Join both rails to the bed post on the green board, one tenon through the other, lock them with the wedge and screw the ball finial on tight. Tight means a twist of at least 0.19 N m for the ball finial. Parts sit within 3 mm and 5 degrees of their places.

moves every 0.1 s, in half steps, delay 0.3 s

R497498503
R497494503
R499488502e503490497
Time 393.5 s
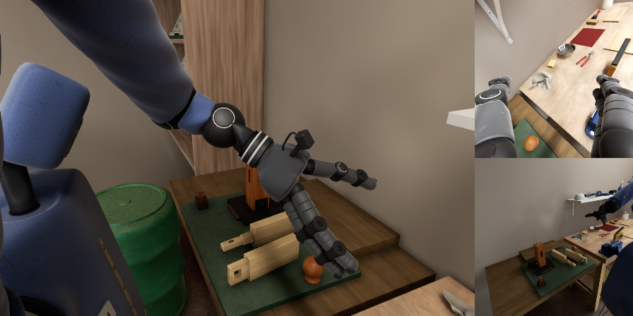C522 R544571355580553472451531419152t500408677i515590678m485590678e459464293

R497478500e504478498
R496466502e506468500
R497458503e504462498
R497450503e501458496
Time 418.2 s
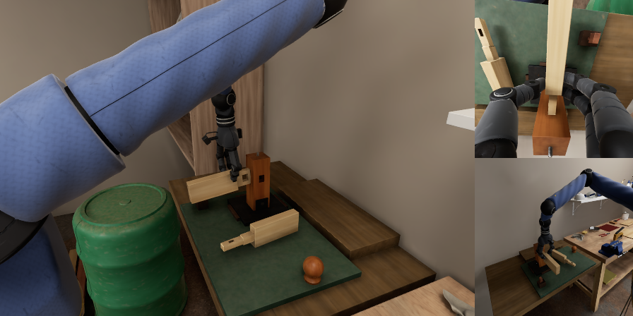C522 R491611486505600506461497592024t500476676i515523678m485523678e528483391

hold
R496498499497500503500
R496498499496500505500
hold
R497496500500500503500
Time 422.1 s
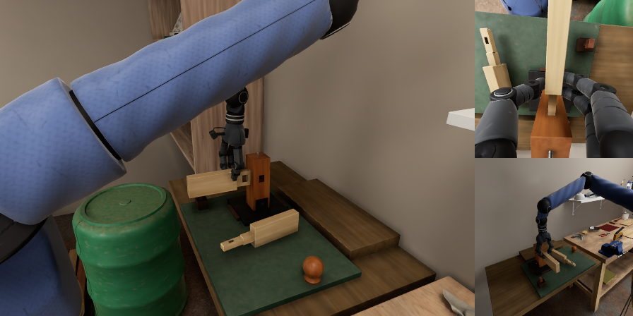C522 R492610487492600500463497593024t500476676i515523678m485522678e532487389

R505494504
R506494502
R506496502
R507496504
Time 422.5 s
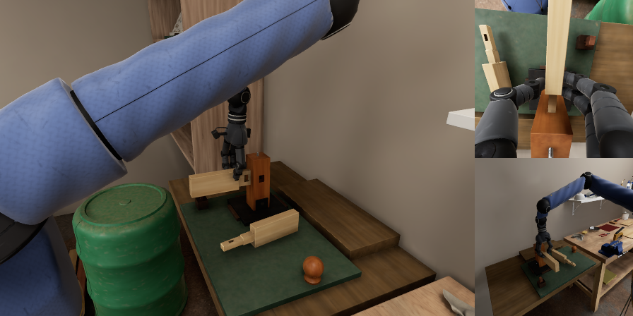C522 R493610488492600500462497593024t500476676i515523678m485522678e532488389

R507496504
R507496504
R507496504
R506494502
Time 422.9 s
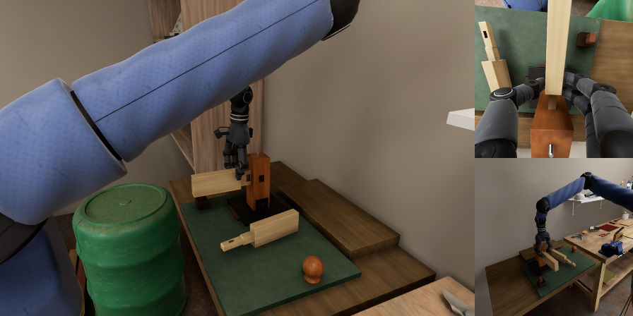C522 R495610488492600500462497593024t500476676i515523678m485522678e532488389

R505494504
R505494504
hold
hold
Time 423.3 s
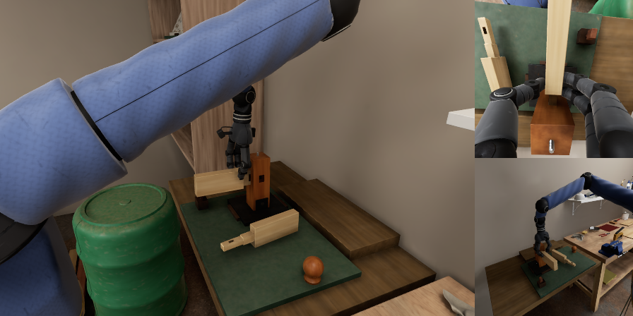C522 R497610489491600500462497593024t500476676i515523678m485522678e532488389

hold
R498498499t500512496i500489496m500491497
Rt500501500i500499500m500499500
Rt500499500i500501500m500501500
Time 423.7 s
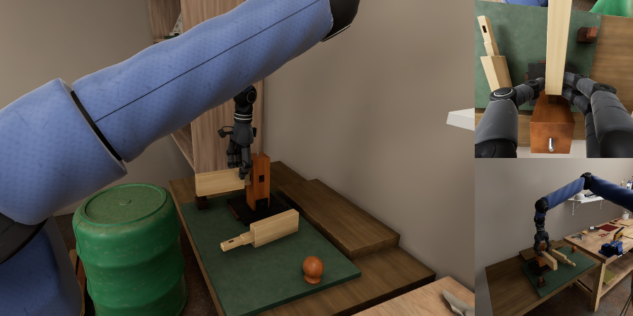C522 R498610490491600500462497593024t500476676i515522678m485522678e532488389

R497496500t500498500i500503500m500502500
Rt500497500i500504500m500503500
Rt500493500i500507500m500507500
hold
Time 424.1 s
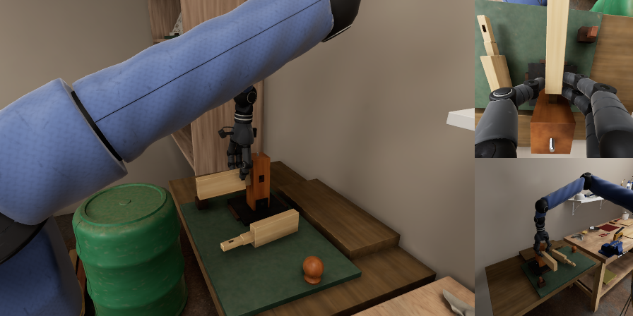C522 R498610490492600500462497593028t500474677i515524678m485524678e532489389

hold
hold
R496498499500500497500
R491498498502500494500e493492505
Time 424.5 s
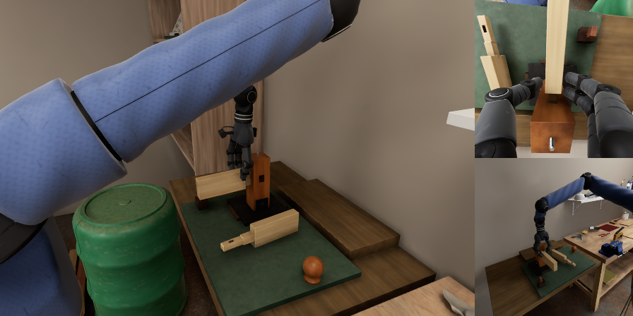C522 R498610490491600500462497593040t500467677i515530678m485530678e532488389

R484500494503500490500
R474504491506502481500
R465506488508502475500
R462508486509500474500
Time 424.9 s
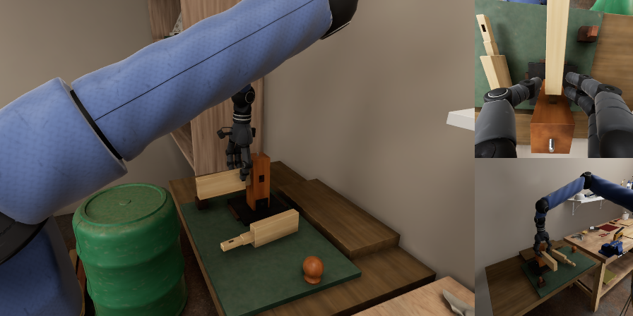C522 R498610489494600501462497593042t500467677i515531678m485531678e531487390

R462508486509500471500
R463508484509502471500
R464508487508502472500t500501500i500499500m500499500e455480543
R472506489507500480500t500505499i500497499m500497499e462484536
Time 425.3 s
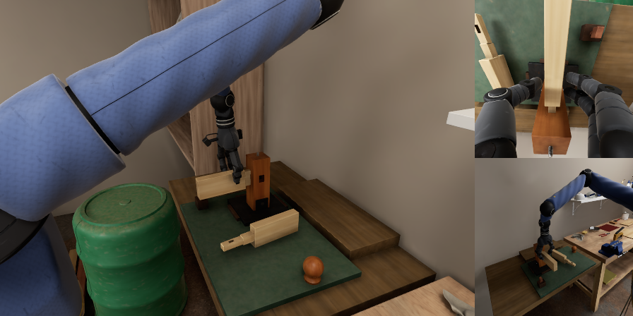C522 R492612487509599506463498593042t500467677i515531678m485531678e527483393

R480502493505500485500t500501500i500499500m500499500
Rt500504499i500497499m500497499
Rt500499500i500500501m500500501
hold
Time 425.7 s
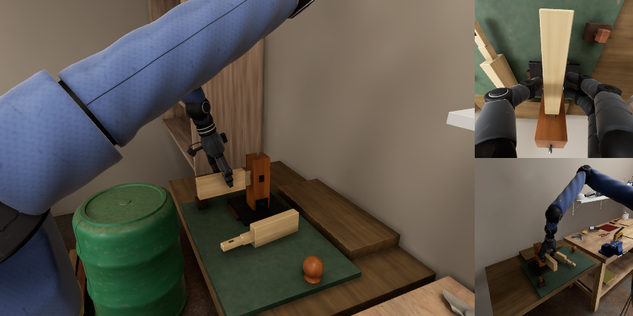C522 R486614485529595512464500593038t500469677i515530678m485530678e518479401

Rt500499500
Rt500504501i500495500m500495500
Rt500511500i500494499m500494499
Rt500507500i500494499m500494499
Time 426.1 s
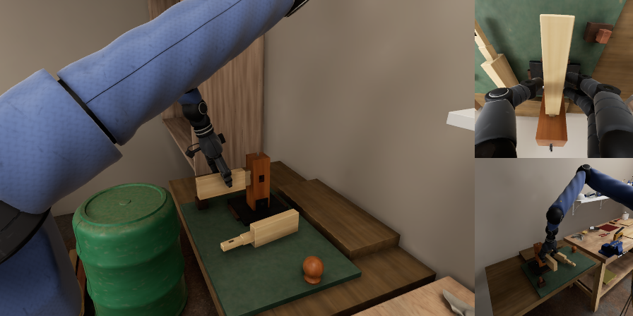C522 R485614484531594512464500593038t500469676i515530678m485530678e517478402

Rt500506500i500494500m500494500
Rt500504498i500497499m500496499
Rt500514495i500491497m500491497
Rt500522490i500485494m500485494
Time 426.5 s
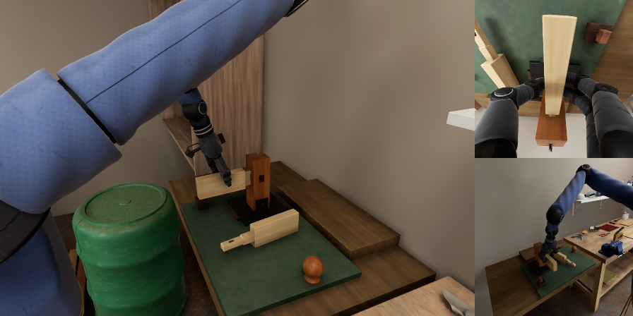C522 R485614484531594512464500593027t500475677i515525678m485525678e517478402

Rt500524490i500483494m500483494
Ri500483494m500482494
R497494500499500502500
R497492503497502503500
R500492503499502504500
R503494503
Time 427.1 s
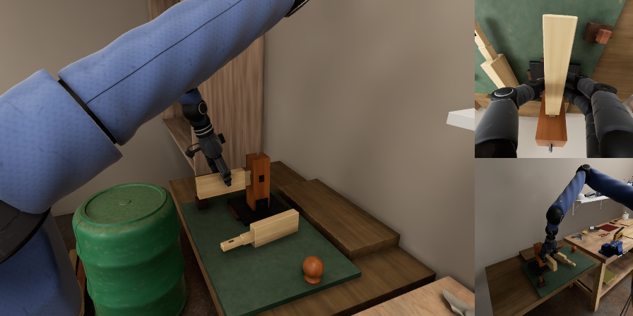C522 R485614484531594512464500593024t500477676i515524678m485524678e517478402

R505494504499500502500
R505496504
R506494505
R506494505
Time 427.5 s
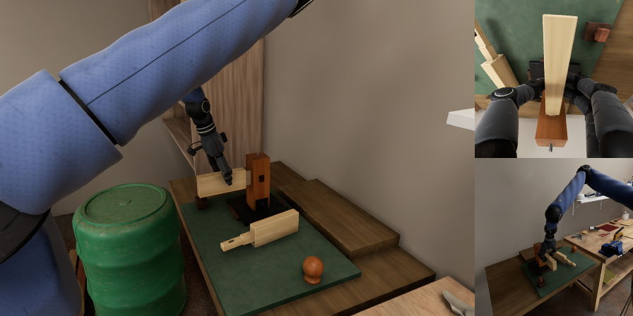C522 R486613485528595511464500593024t500477676i515524678m485524678e518478401

R507496504
R507498504
R506496505
R503496503
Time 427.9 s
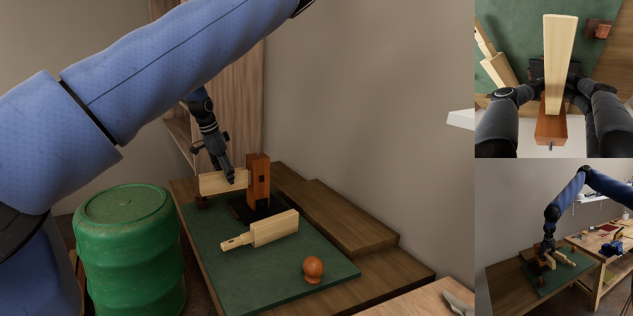C522 R488613486528595510464500593024t500477676i515524678m485524678e519479401

R503496503
R503496503
R503496503
R503496503
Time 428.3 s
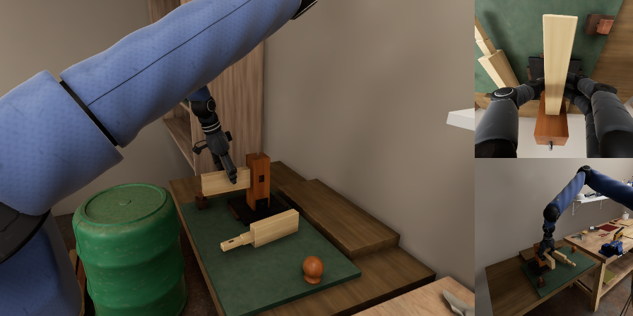C522 R490613487528595510464500593024t500477676i515524678m485524678e519479400

hold
R503496503
hold
hold
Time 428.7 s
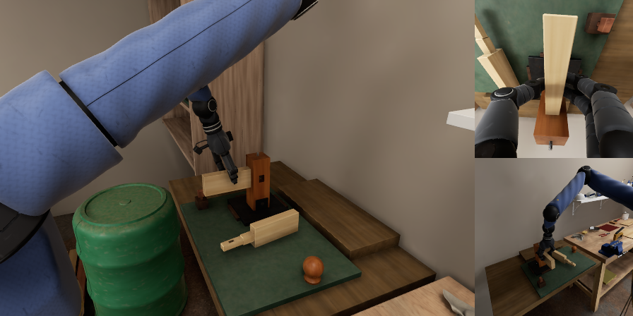C522 R491613487528596510464500593024t500477676i515524678m485524678e520479400

R497496500
hold
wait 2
R496496499
hold
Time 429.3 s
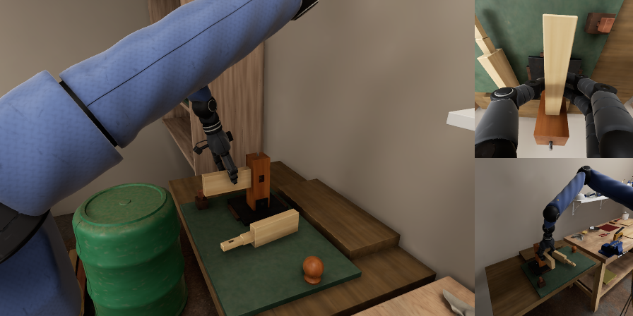C522 R491613487528595510464500593024t500477676i515524678m485524678e520480400

hold
R497496500
Rt500516494i500487496m500487496
R500496503t500505499i500496499m500496499
R502496504t500499500i500501500m500501500
Rt500498500i500502500m500502500
Rt500497499i500504500m500504500
Rt500496500i500505500m500505500
R497498500t500491500i500507500m500506500
